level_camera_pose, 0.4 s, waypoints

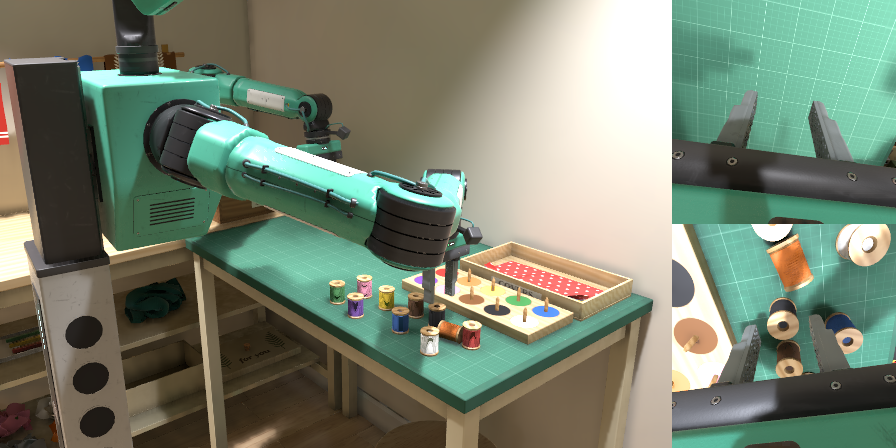R 191 519 1152, 0 100 -1, -79 -1 -62, 47. L -40 435 1627, 9 99 -11, -79 0 -62, 50. Base. Camera 1395, -1 31 95, 100 2 0
R548630538500600499421499438047 L490609657509599489421500438050 B500500500

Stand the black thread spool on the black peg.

R547632540500600500421500438047
